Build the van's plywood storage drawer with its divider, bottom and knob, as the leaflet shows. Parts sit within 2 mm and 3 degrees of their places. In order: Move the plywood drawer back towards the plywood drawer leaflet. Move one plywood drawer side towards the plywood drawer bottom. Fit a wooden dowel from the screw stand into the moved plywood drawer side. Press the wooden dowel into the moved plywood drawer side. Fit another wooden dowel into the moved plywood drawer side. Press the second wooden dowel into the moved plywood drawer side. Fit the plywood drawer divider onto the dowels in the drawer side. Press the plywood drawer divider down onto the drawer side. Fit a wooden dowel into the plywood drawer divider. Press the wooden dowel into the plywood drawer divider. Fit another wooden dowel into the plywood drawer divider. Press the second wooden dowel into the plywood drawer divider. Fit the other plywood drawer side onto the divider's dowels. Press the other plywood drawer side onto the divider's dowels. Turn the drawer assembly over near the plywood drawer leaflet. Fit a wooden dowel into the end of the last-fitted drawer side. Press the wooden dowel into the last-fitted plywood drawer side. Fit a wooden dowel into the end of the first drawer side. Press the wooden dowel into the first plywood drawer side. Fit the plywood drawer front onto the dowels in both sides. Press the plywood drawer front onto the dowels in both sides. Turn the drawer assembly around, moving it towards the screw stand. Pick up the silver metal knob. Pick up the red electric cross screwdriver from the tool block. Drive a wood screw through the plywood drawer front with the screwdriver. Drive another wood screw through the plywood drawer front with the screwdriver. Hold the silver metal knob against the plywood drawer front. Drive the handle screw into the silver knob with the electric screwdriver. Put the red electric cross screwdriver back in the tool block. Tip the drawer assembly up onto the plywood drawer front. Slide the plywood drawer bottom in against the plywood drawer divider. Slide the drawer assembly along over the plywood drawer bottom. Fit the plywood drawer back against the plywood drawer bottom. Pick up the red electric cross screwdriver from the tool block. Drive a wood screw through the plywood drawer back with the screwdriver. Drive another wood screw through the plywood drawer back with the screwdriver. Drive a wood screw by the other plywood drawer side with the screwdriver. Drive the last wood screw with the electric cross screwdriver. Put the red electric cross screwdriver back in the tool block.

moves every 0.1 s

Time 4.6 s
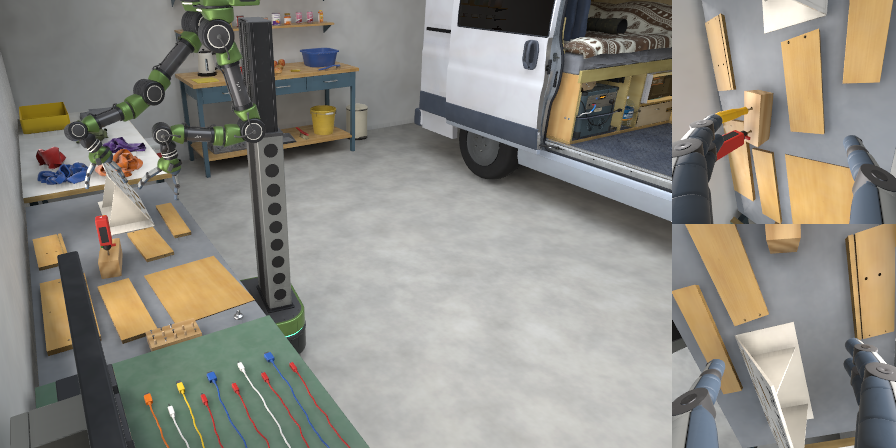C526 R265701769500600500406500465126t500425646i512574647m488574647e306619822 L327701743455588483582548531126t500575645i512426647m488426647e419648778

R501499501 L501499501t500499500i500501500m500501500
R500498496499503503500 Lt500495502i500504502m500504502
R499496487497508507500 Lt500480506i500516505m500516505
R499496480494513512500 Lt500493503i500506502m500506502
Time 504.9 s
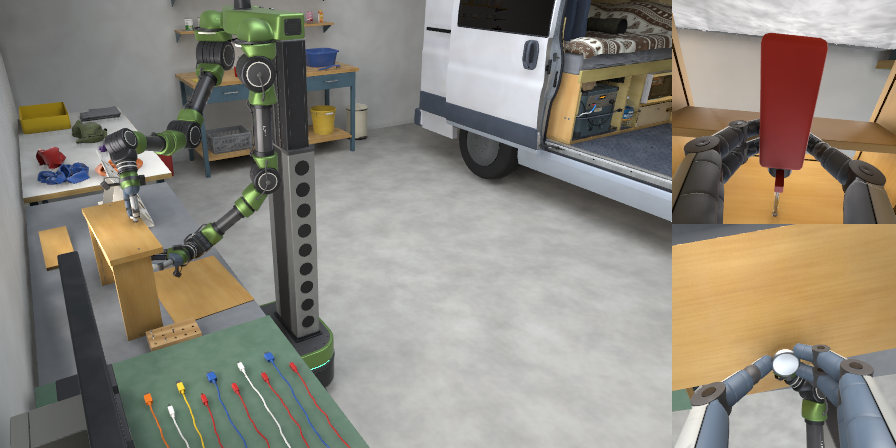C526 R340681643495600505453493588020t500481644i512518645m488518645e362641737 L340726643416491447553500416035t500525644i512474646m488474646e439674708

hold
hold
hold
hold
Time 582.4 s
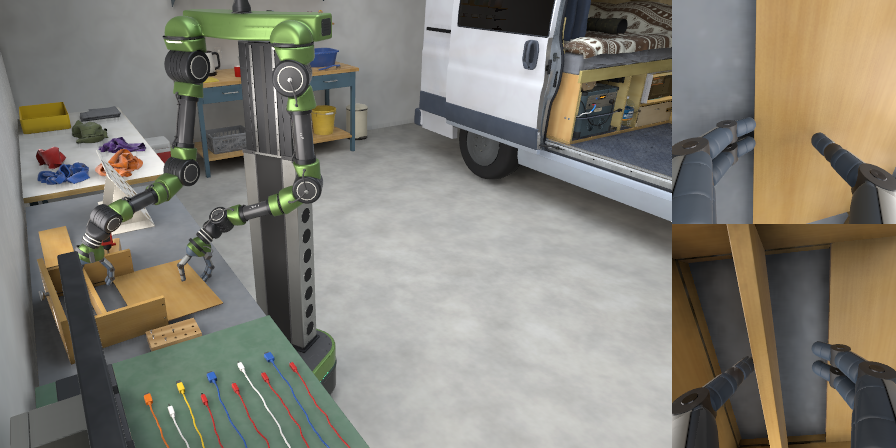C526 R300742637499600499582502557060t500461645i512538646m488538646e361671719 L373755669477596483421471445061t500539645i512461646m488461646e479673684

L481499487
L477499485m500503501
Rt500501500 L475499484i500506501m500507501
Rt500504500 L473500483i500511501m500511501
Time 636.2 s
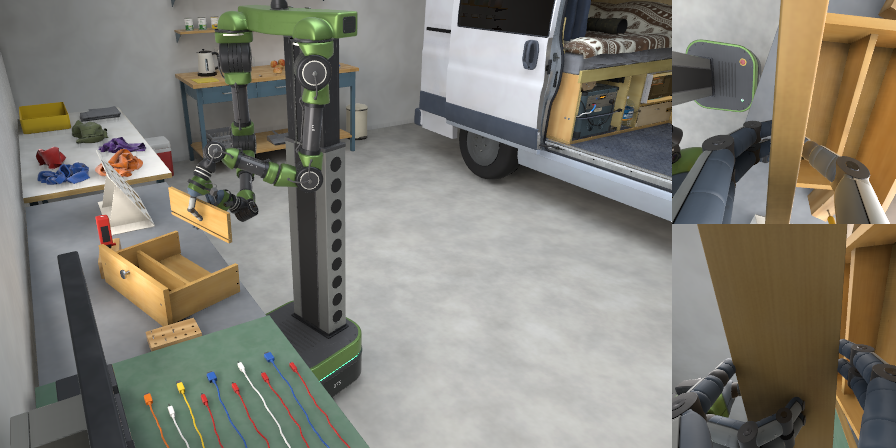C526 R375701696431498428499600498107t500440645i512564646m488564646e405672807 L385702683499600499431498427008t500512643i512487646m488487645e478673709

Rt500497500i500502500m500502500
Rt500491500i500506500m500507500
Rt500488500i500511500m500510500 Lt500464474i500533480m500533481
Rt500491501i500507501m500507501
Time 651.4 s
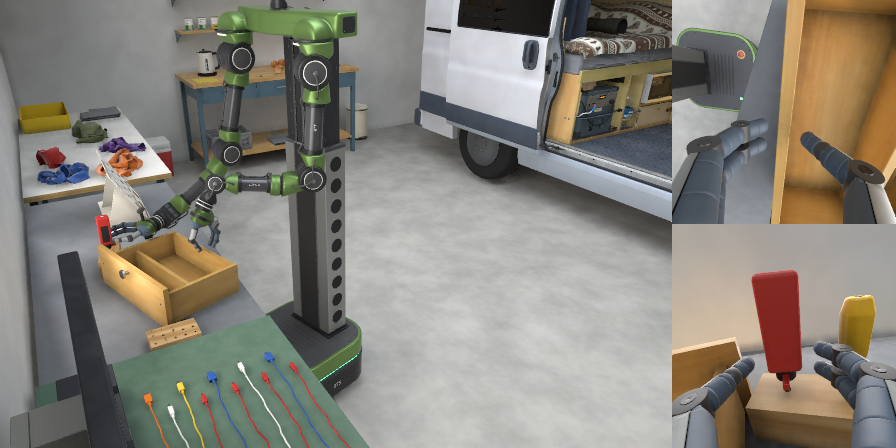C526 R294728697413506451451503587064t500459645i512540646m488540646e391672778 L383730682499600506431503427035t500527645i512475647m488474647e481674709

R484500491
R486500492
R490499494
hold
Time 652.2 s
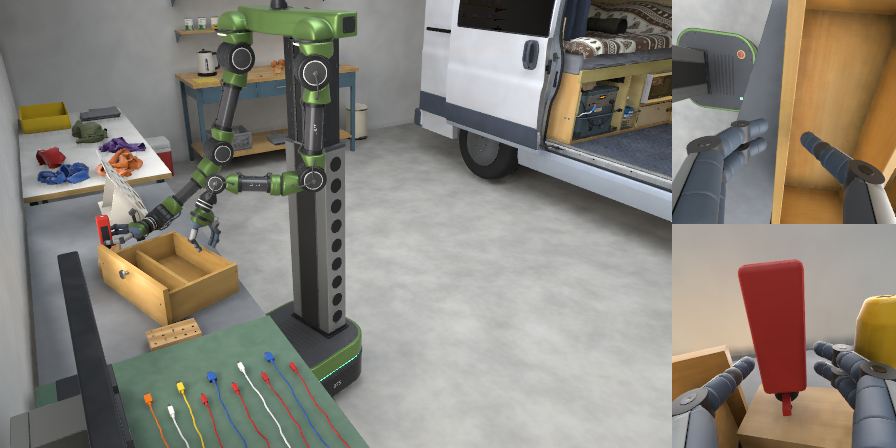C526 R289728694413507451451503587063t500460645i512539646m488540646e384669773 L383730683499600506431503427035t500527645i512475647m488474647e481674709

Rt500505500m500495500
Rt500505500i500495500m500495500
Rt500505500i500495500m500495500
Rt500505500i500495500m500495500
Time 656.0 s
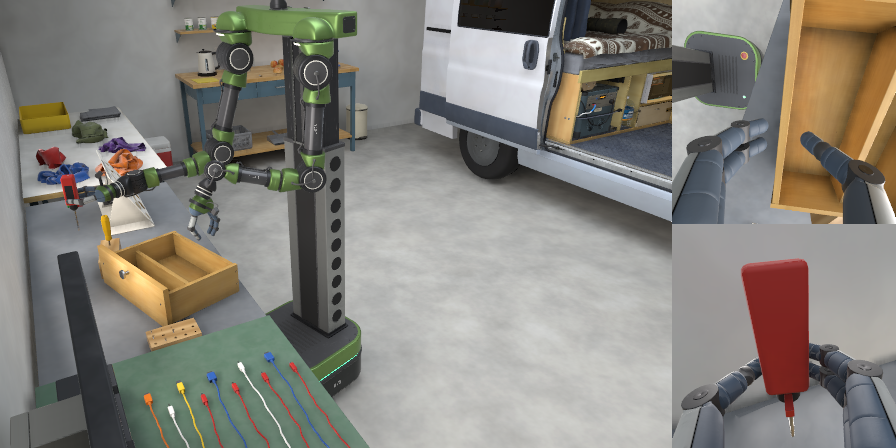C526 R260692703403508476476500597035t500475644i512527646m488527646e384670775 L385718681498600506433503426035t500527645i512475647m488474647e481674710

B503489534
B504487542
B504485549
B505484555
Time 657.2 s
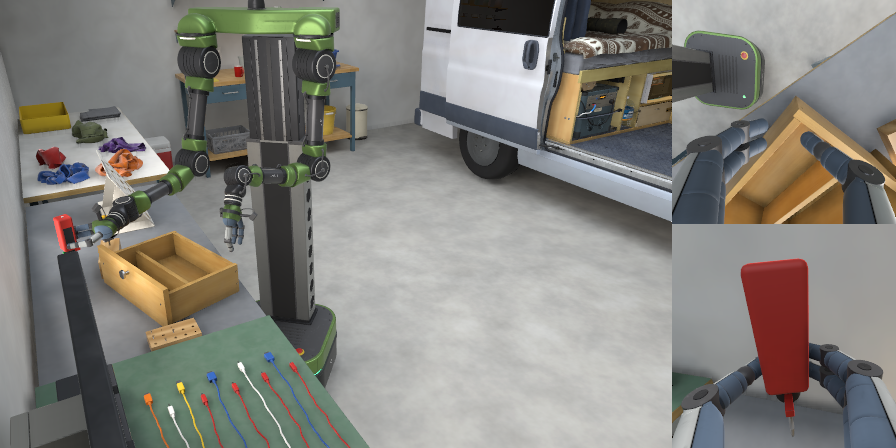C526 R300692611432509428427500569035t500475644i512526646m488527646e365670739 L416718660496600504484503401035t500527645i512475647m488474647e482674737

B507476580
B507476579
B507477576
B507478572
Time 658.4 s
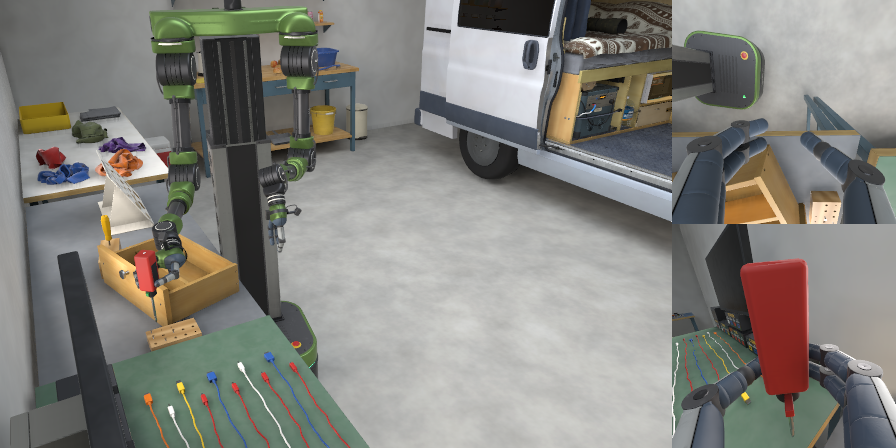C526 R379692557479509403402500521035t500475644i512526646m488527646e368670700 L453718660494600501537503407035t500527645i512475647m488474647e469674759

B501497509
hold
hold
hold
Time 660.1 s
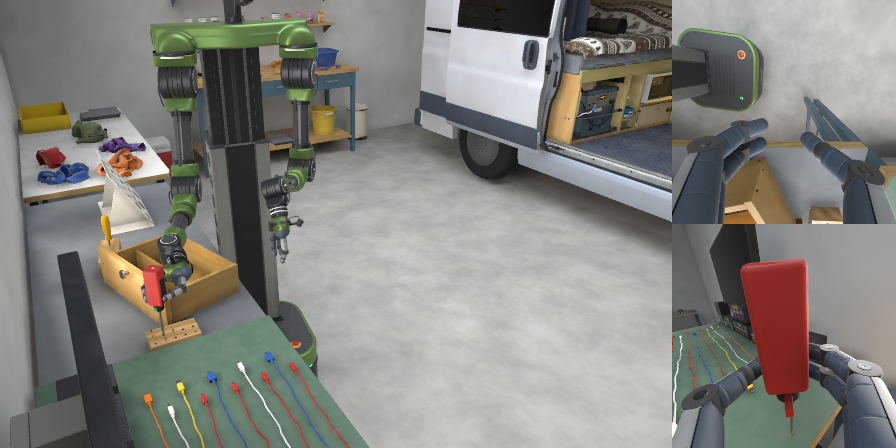C526 R381703556481509402402500520035t500475644i512526646m488527646e368681699 L454729660494600501539503408035t500527645i512475647m488474647e469684759

R494498521
R488499535
R485500544
R486506541t500540479i500463482m500462481
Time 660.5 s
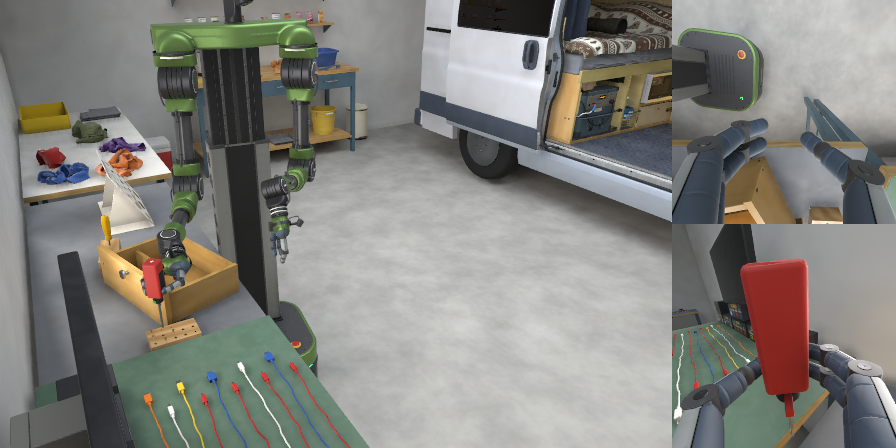C526 R377703568481509402402500519035t500475644i512526646m488527646e367683709 L454729660494600501539503408035t500527645i512475647m488474647e469684759

R489512532
R494520519
R497525509
R499525503
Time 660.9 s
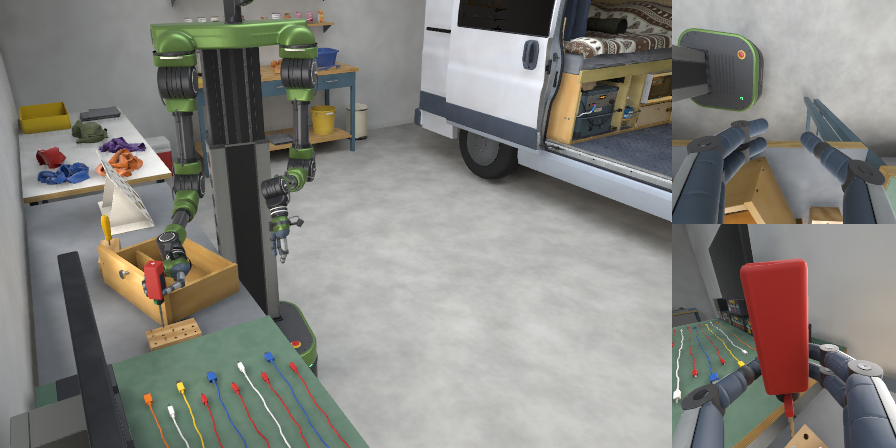C526 R375709574481509402402500519035t500475644i512526646m488526646e367684716 L454729660494600501539503408035t500527645i512475647m488474647e469684759

R500521501
R500513501
R501506502
R501501502
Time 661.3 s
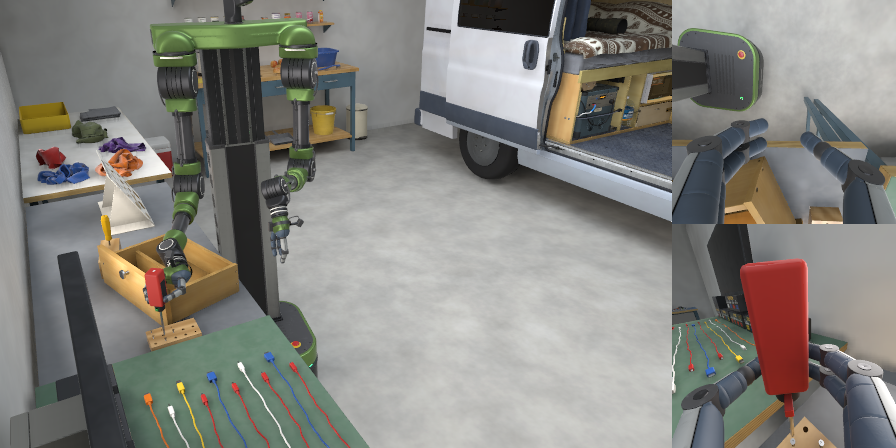C526 R375716574481509402402500520035t500474644i512526646m488526646e367684715 L454729660494600501539503408035t500527645i512475647m488474647e469684759

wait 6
R501498501
hold
hold
R501501502
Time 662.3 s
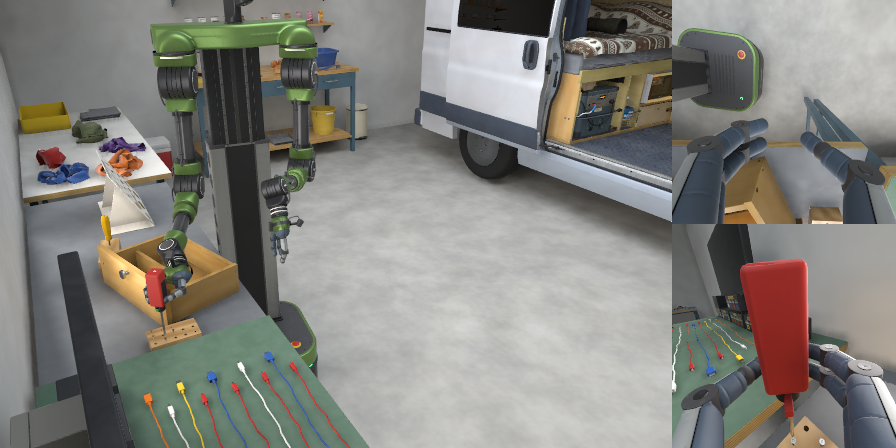C526 R375716574481509402402500520035t500474644i512526646m488526646e367684715 L454729660494600501539503408035t500527645i512475647m488474647e469684759

R500503502
R500505502
R500504501
R501504501
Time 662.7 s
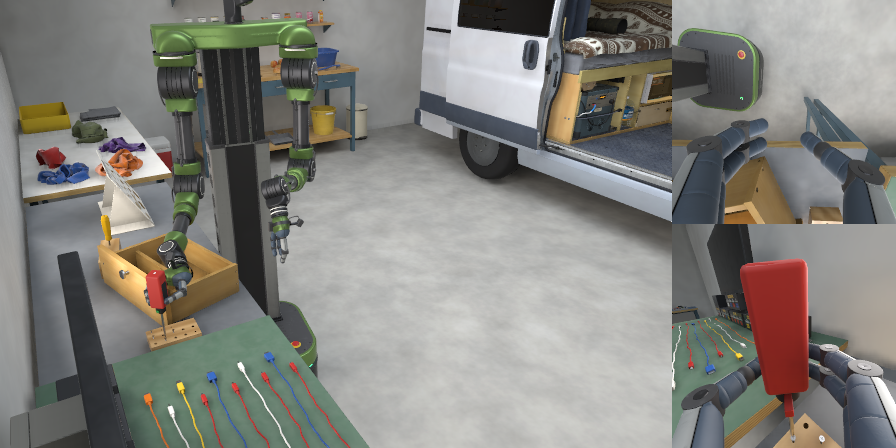C526 R375718574481509402402500520035t500474644i512526646m488526646e367684714 L454729660494600501539503408035t500527645i512475647m488474647e469684759

R501504501
hold
hold
R500501502
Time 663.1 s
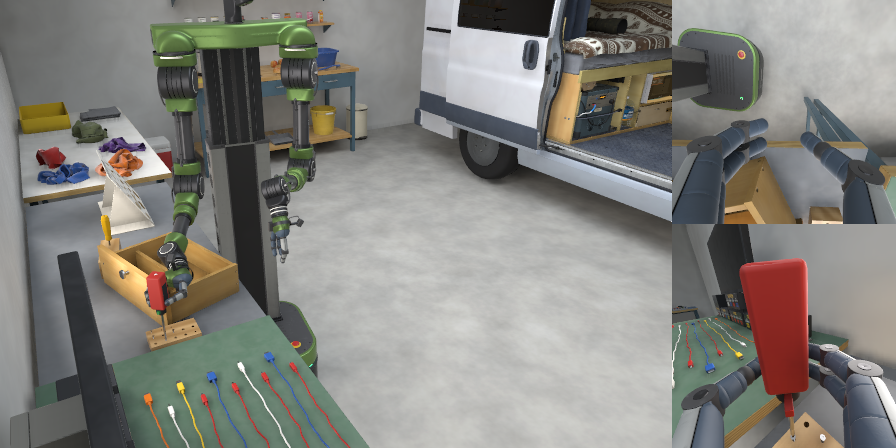C526 R375718574481508402402500519035t500474644i512526646m488526646e367684714 L454729660494600501539503408035t500527645i512475647m488474647e469684759

hold
hold
R500495501
R500488501
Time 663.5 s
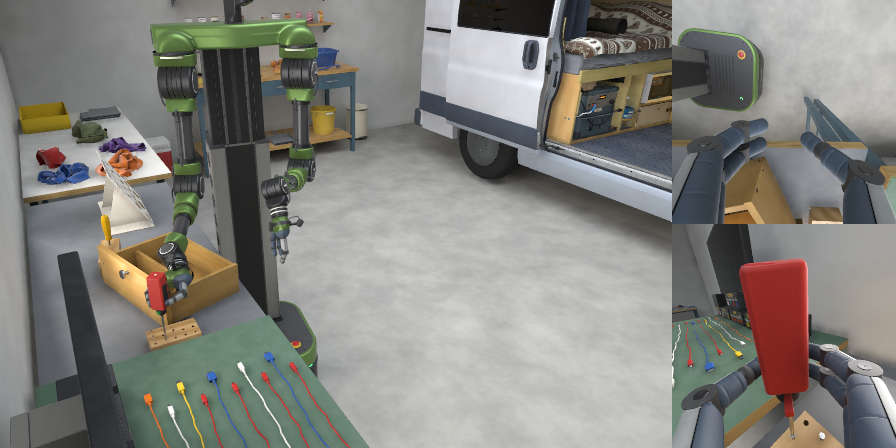C526 R375719575481509402402500520035t500474644i512526646m488526646e367684714 L454729660494600501539503408035t500527645i512475647m488474647e469684759

R500482501
R500480502
R500481502
R500481502
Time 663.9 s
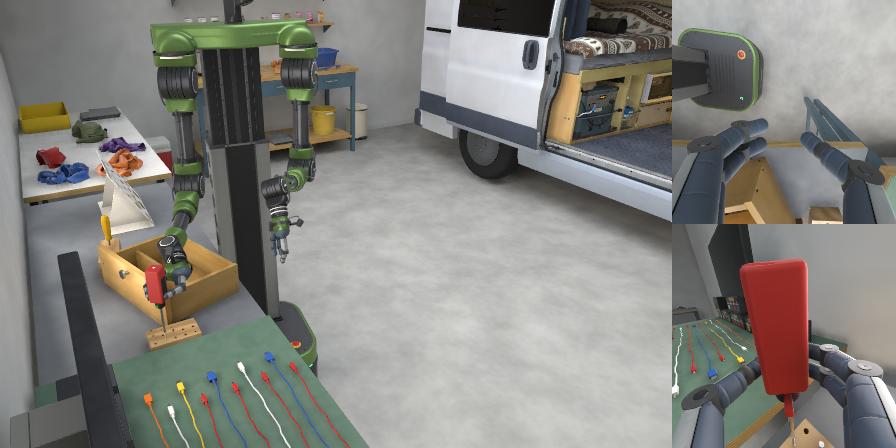C526 R375712575481509402402500519035t500474644i512526646m488526646e367684716 L454729660494600501539503408035t500527645i512475647m488474647e469684759

R500479501
R500477501
R500477501
R500478501
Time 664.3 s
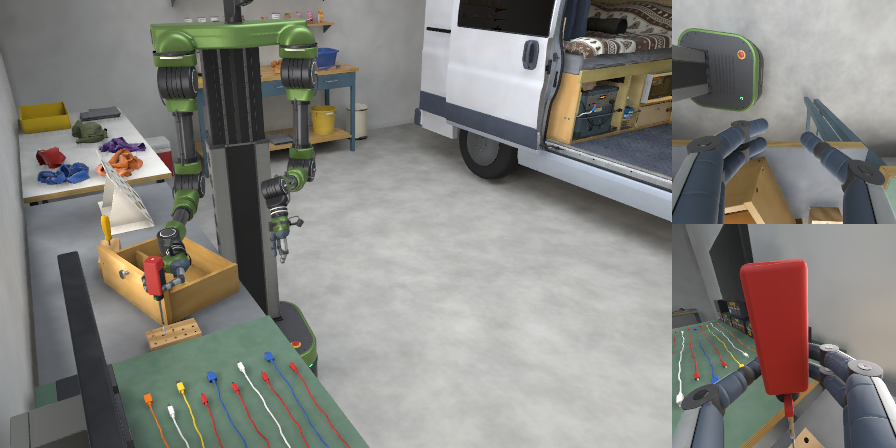C526 R375705575481509402402500519035t500474644i512526646m488526646e367684717 L454729660494600501539503408035t500527645i512475647m488474647e469684759

R500484501
R501490501
hold
Rt500540480i500463482
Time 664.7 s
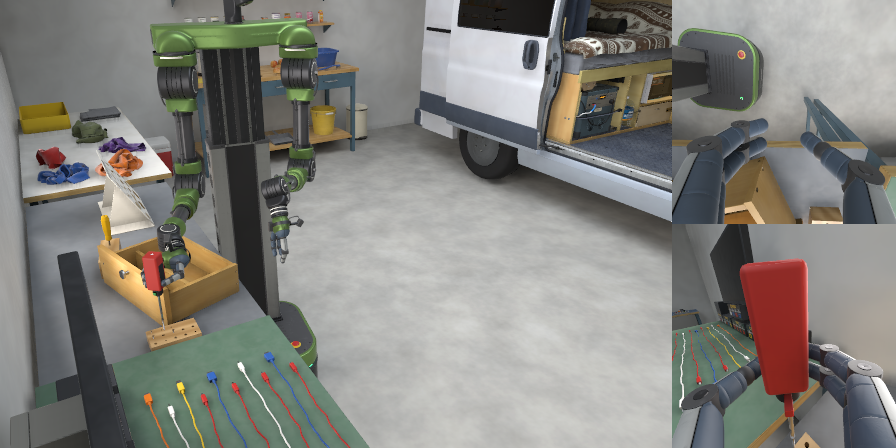C526 R375702574481509402402500520035t500474644i512526646m488526646e367684718 L454729660494600501539503408035t500527645i512475647m488474647e469684759

hold
hold
R509494494505497502500 L494500510499494504500t500502500i500497500m500498500
R519491488510494503500 L487500519499487508500
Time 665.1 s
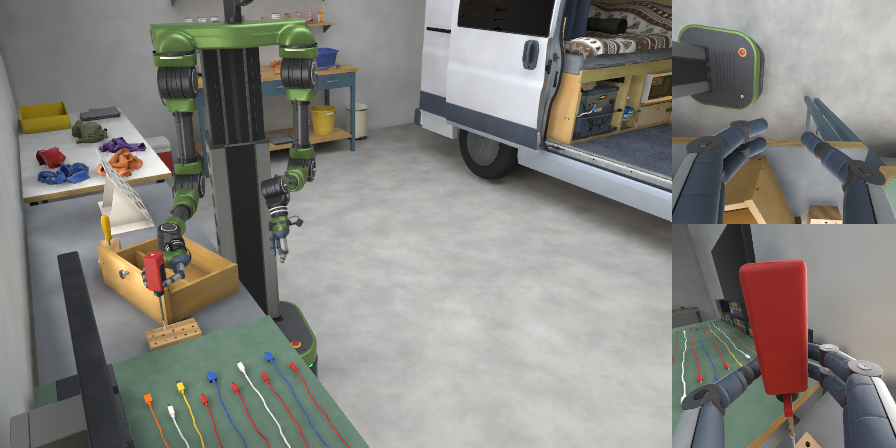C526 R377702573482512402402498518035t500474644i512526646m488526646e367684718 L453729661492600500542504409037t500528645i512473647m488473647e469684760

R530490486517491505500 L479500530498480513500t500502500i500498500
R536494490521490507500 L475500535497475516500
R539498496524489508500 L472499538497472519500
R539502502525488509500 L471498536497471520500
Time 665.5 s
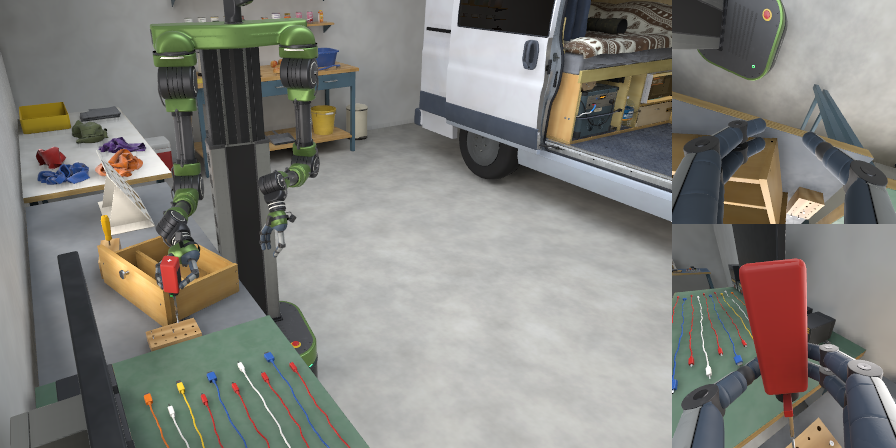C526 R390701570493535406401488503035t500474644i512526646m488526646e368683710 L443729673473596492566512426040t500529645i512472647m488472647e472684771

R540505507525488509500 L471496533497470520500
R540509512525488509500 L470496531498470519500
R540511515525488508500 L469496529498470519500
R541513518525488508500 L468497527499470520500
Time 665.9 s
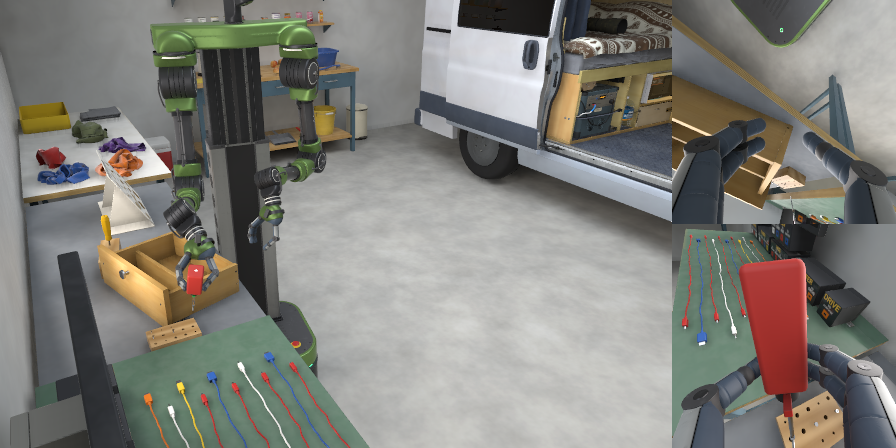C526 R404705574501561421404479483035t500474644i512526646m488526646e371681700 L432727683458587476584527453040t500529645i512472647m488472647e478683781

R541515521525488508500 L467499526499470520500
R541517525525488508500 L466501526500470520500
R541519528525488508500 L465503527500469519500
R542521530525487508500 L465505528501469518500
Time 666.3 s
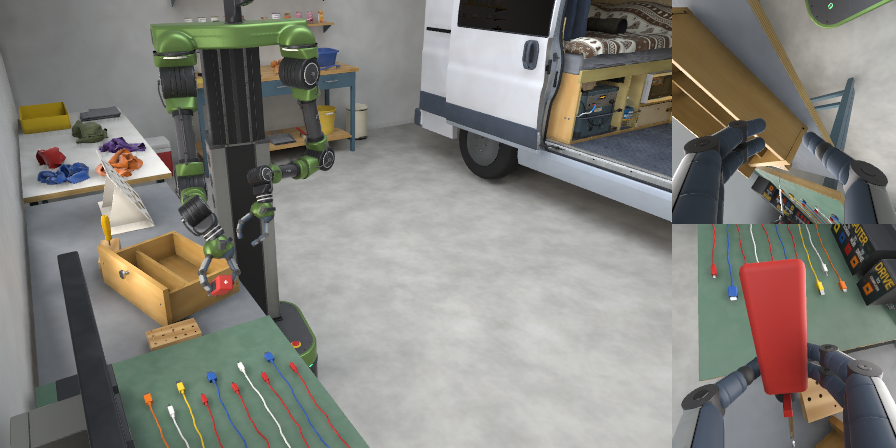C526 R417712581503580440409477465035t500474644i512526646m488526646e376678691 L421727690451578460587545481040t500529645i512472647m488472647e486681784

R542523533525487508500 L465507529501469517500
R542525536525487508500 L464507529501468517500
R541528540525488508500 L464506528501468516500
R541530544525488508500 L464503526501468515500
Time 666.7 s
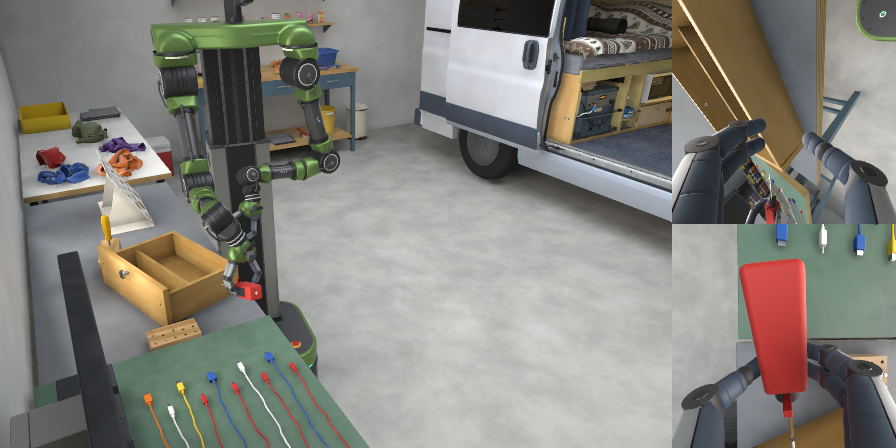C526 R434723596500596471419483443035t500474644i512526646m488526646e384673682 L407730701457567440575564517040t500529645i512472647m488472647e491681778

R540533549524488507500 L464500523502468515500
R539535552523488507500 L463496520503467514500
R534535552520490506500 L463494517504467514500
R527532549517492505500 L462492514506467513500
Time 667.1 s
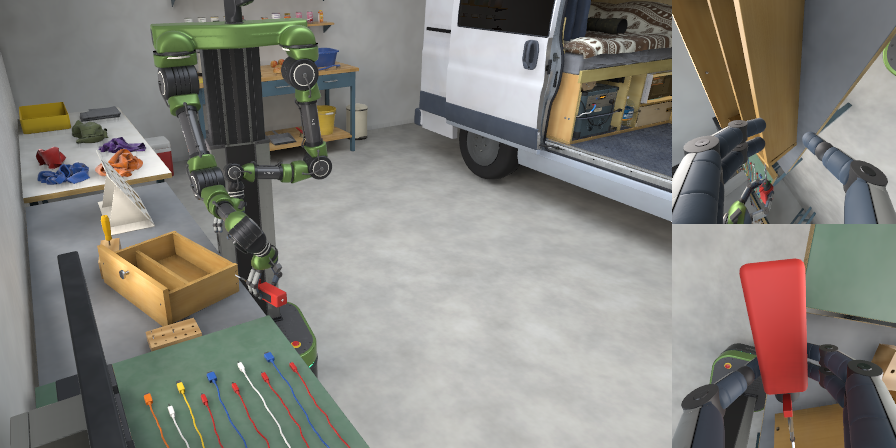C526 R446735612494600495428493431035t500474644i512526646m488526646e394667677 L396729707471563429554573542040t500529645i512472647m488472647e484683769

R513523541511495503500 L461490512507467512500
R500512529506497501500 L460489512508467511500
R495504517 L459488513509467510500
L457488514510467509500
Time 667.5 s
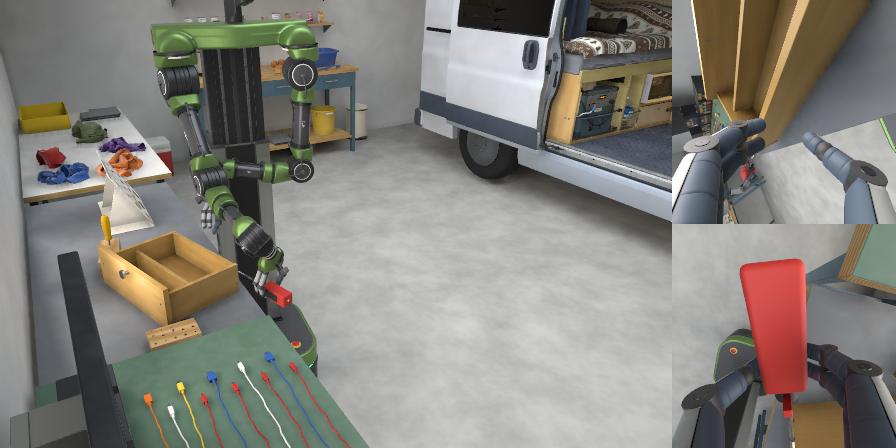C526 R448741624491599505432498427035t500474644i512526646m488526646e395668679 L381725711494568427518573566040t500529645i512472647m488472647e466684763

L456488514511467508500
L456488514511467508500
L455489514511467507500
L454491514511467507500
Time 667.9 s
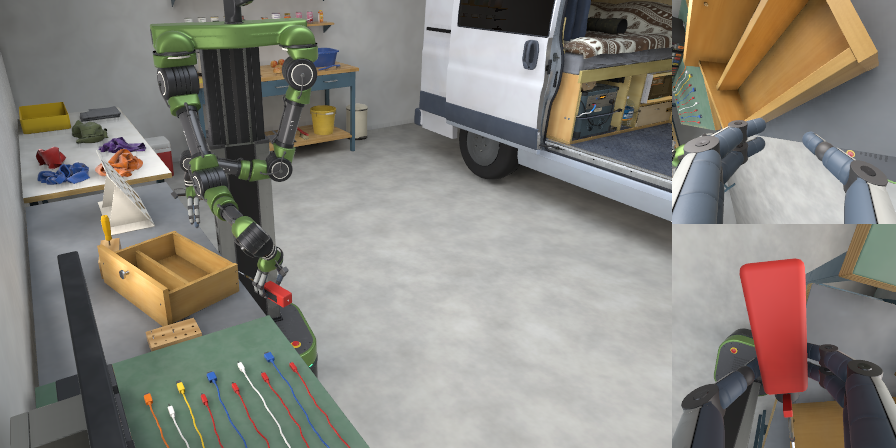C526 R448741624491599505432498427035t500474644i512526646m488526646e395668680 L368722715513576437486565575040t500529645i512472647m488472647e446681758

L453494513511467507500
L454498512510467507500
L457503510509469506500
L463506508507472506500
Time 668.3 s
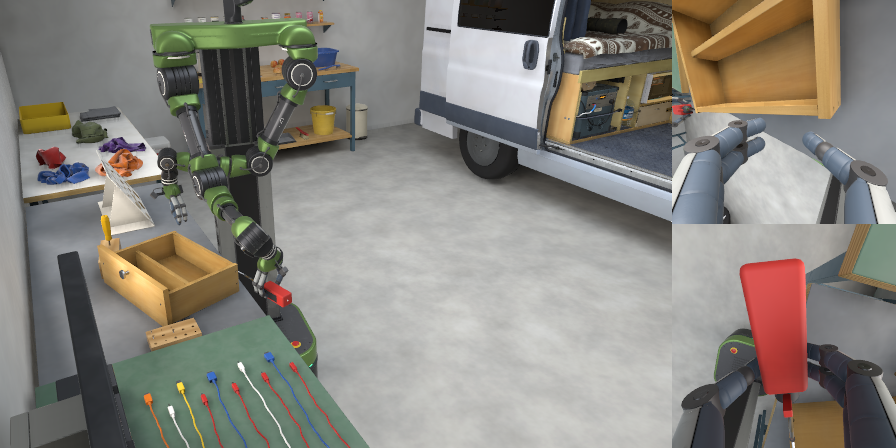C526 R448741624492599505432498427035t500474644i512526646m488526646e395668680 L350722720530585457449552568040t500529645i512472647m488472647e427674753

L472506506505479505500
L481505505504485504500
L489503503502492503500
L495501502501496502500
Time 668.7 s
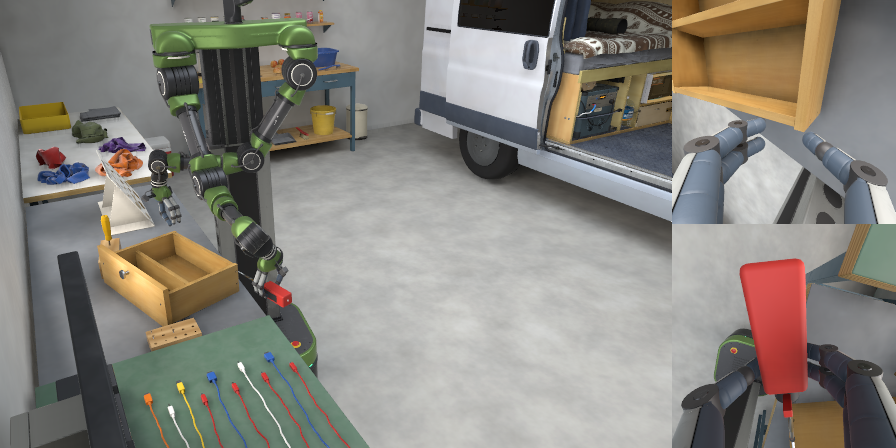C526 R448741624492599505432498427035t500474644i512526646m488526646e395668680 L343724721533588467435547560040t500529645i512472647m488472647e420669751

hold
hold
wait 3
L501501501
hold
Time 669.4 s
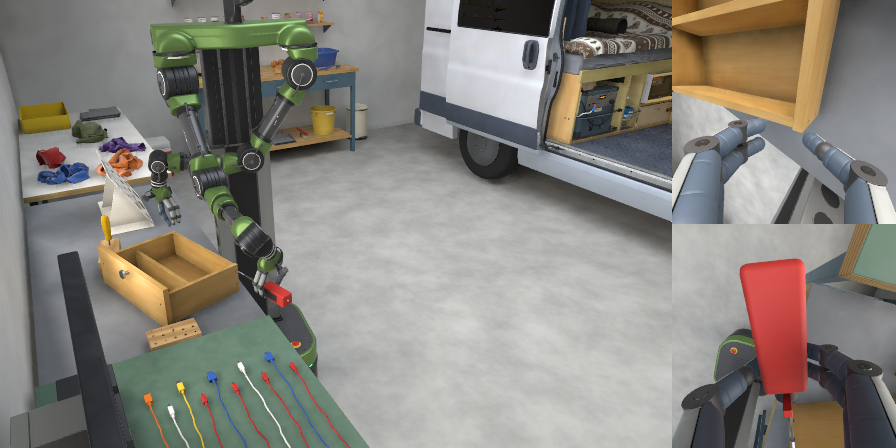C526 R448741624492599505432498427035t500474644i512526646m488526646e395668680 L343724721533588467435547560040t500529645i512472647m488472647e420669751

hold
hold
R499498502 L501508500
R497498503499500499500 L501517499
L501522498
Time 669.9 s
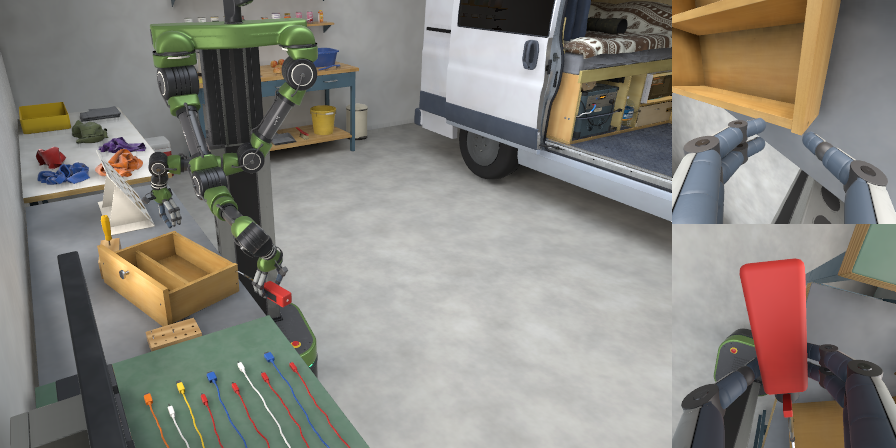C526 R447741624492600505432498427035t500474644i512526646m488526646e395668680 L343727721533588467435547560040t500529645i512472647m488472647e420669751

R499499502499500499500 L501521498
L501517499
L501513500
L502511500
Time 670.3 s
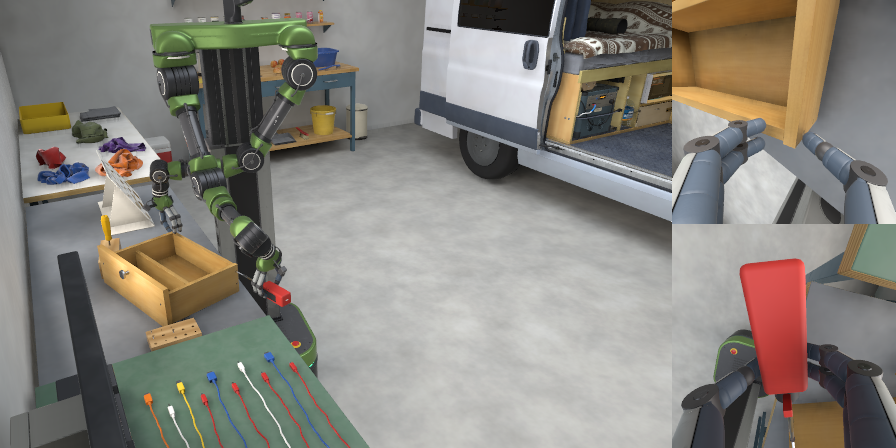C526 R447741624493600505432498427035t500474644i512526646m488526646e394669681 L343733720533588467435547560040t500529645i512472647m488472647e419669751

L502509500
L501507500
hold
R500498501
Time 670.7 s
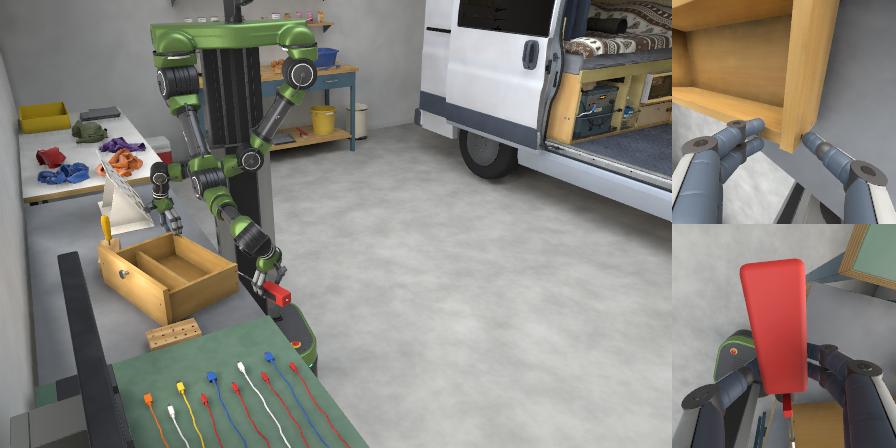C526 R447741625493600505432498427035t500474644i512526646m488526646e394669681 L343735720533588466435547559041t500529645i512471646m488471647e419669750

hold
Li500502500m500502500
hold
Li500503500
Lm500503500
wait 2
R498498502 L503505501i500504501
R496498504 L504507501m500504500
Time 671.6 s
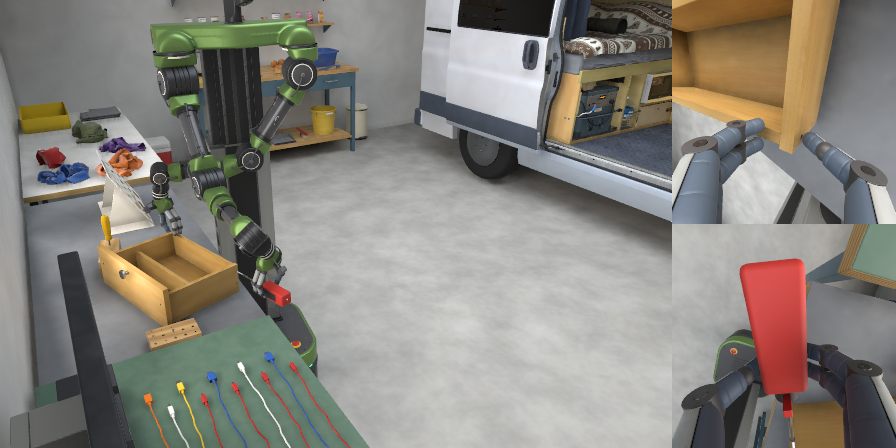C526 R447741625493600505432498427035t500474644i512526646m488526646e394669681 L343735720533588466435548559041t500529645i512471647m488471647e419669750

R495499505 L505509502
R495499506 L505510502
R495498505 L506512501i500505500
R496498505 L506513501m500504499
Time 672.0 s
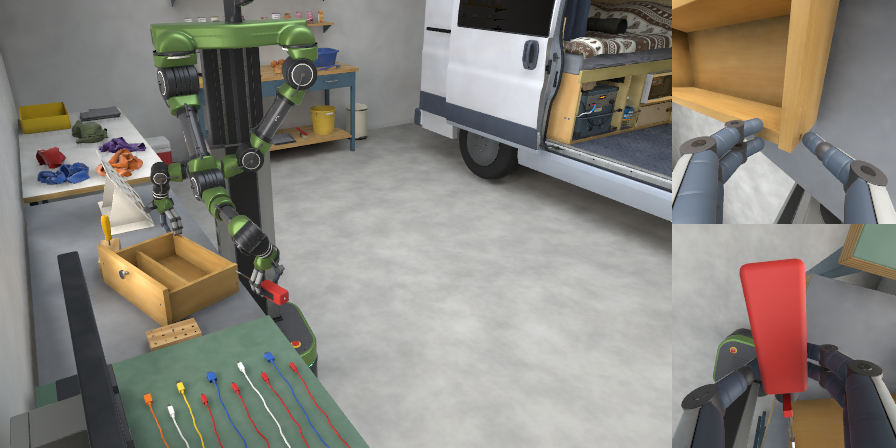C526 R445741626493600504432498427035t500474644i512526646m488526646e392671683 L343735720533588465435548559041t500529645i512469646m488472647e419669751

Li500507501
R499499502
Li500509501
Li500509502m500504499
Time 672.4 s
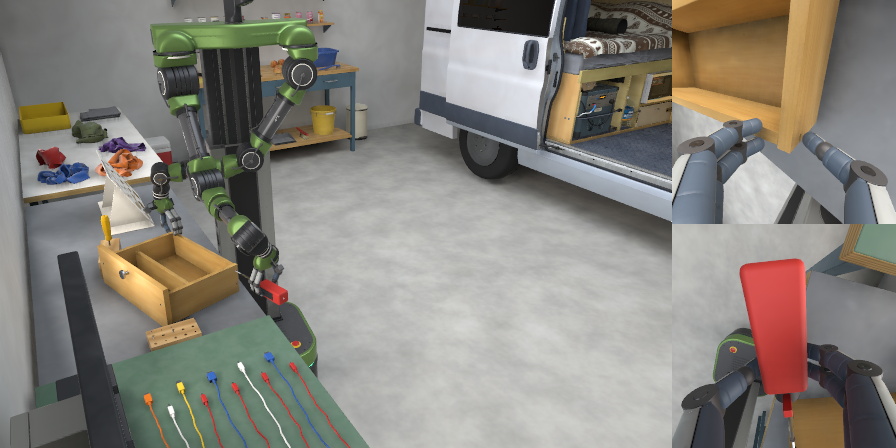C526 R445741627493600505432498427035t500474644i512526646m488526646e392671684 L343736720533587465435549559042t500529645i512469645m488472647e419669751

Li500510502
R500498501 Li500511502
hold
Li500512502m500504499
hold
Li500513501
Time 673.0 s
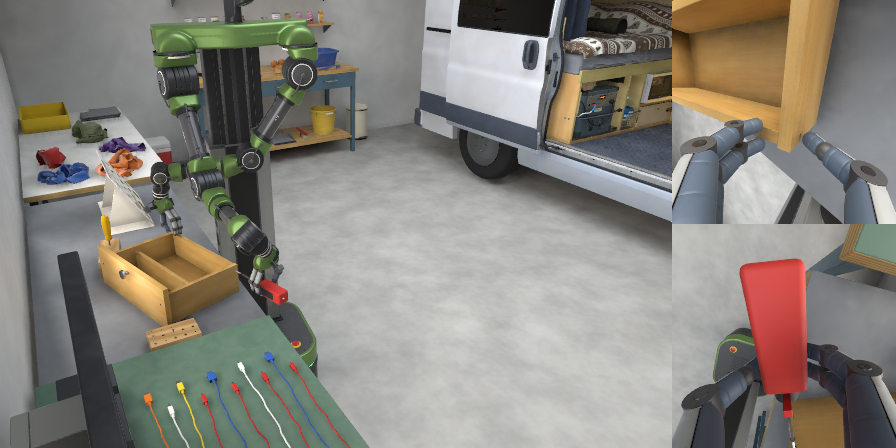C526 R445741627493600505432498427035t500474644i512526646m488526646e392671684 L343735720533587464435549558041t500529645i512469647m488473647e419669751

hold
R499499500 Li500514500
hold
Li500515500
hold
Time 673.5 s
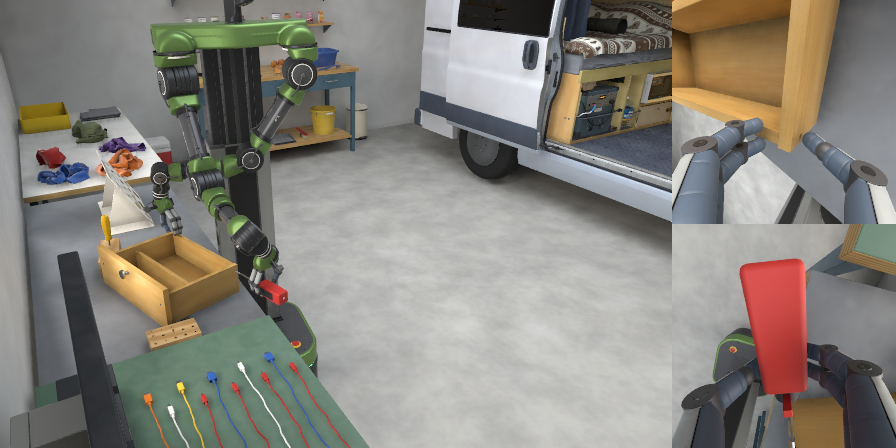C526 R444742627493600505432498427035t500474644i512526646m488526646e392671684 L343735720534587464435549558041t500529645i512469647m488473646e419669751

Li500516500m500502499
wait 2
L508513502i500516499m500501500
L509513503i500517499
hold
Li500517499m500500501
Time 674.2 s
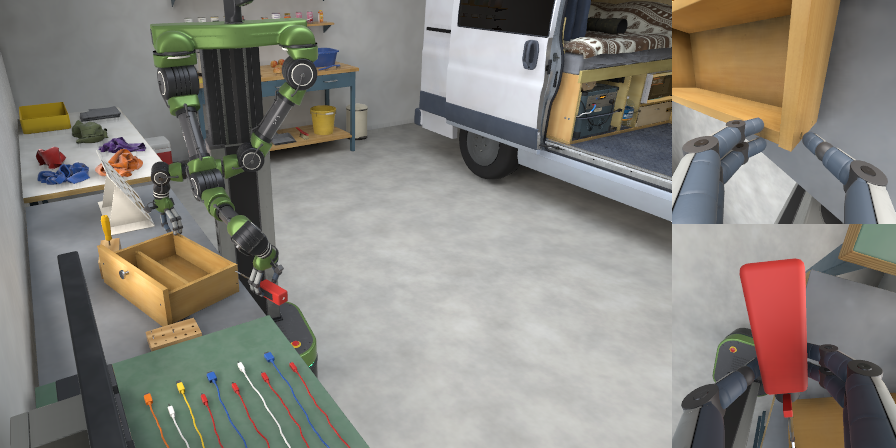C526 R444742627493600505432498427035t500474644i512526646m488526646e392671684 L344735721533587464435549558040t500529645i512470647m488474646e420669751

Li500518498m500499500
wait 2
L508513503i500519498
L509513503m500498500
hold
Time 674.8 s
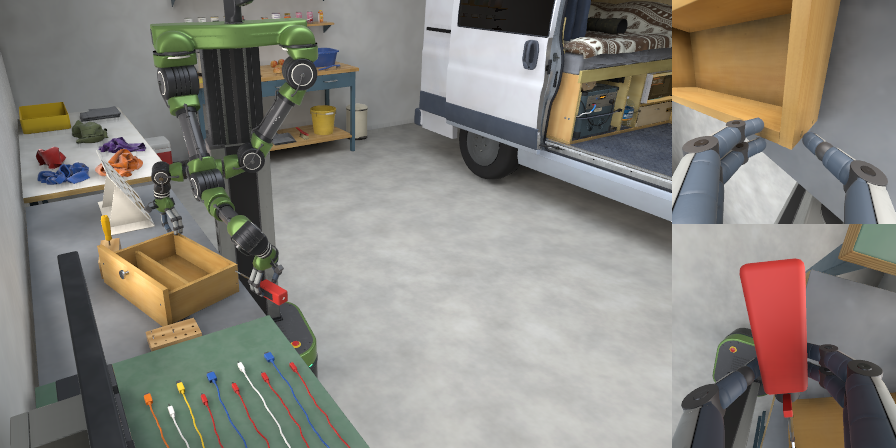C526 R444742627493600505432498427035t500474644i512526646m488526646e392671684 L344735721533587464435549558040t500529645i512470647m488474646e420669751

Li500520497
Lm500498501
Lm500498501
Li500520497m500498501
hold
Li500520497
hold
Li500521497
Lm500499500
R499499502
R497499503
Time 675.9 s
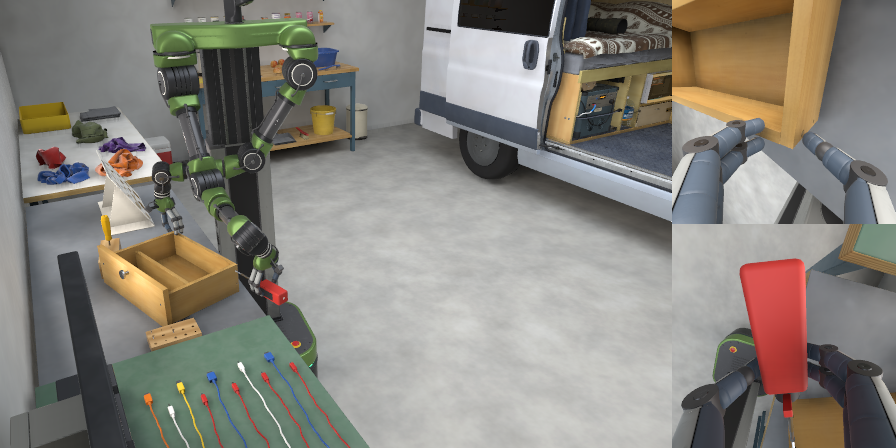C526 R444742627493600505432498427035t500474644i512526646m488526646e392672684 L344735721533587464435549558041t500529645i512471646m488472647e420670752

R496498504
R496498504
R496498504 L507514501i500522497
R496499504 L508514500
